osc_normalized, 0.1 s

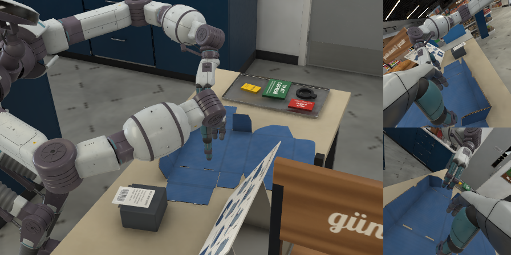R 868 -70 96, 1 1 -100, 7 100 1, 90, tips 21 3 153, 30 113 154, 6 113 154. L 802 119 123, 1 -13 -99, -17 98 -13, 77, tips 21 -9 154, 30 -107 155, 6 -107 154. Base. Camera 1119 -1366 1084, -20 80 -57, 98 21 -4

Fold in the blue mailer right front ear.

[0.000, 0.000, 0.000, 0.000, 0.000, 0.000, -0.51, 0.000, 0.000, 0.000, 0.000, 0.000, 0.000, 0.000, 0.000, 0.000, 0.000, 0.002, -0.004, 0.000, 0.000, 0.000, -0.52, 0.000, 0.000, 0.000, 0.000, 0.000, 0.000, 0.000, 0.000, 0.000, 0.000, 0.000, 0.000]
